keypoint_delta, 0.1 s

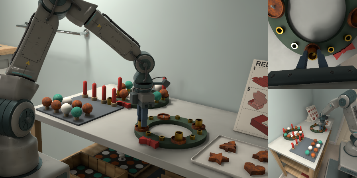R 45 442 1094, 2 100 0, 34 0 -94, 26. Base. Camera 491, 1 28 96, 100 -3 0

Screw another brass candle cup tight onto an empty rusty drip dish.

R498501500519500496477500503 B500500500
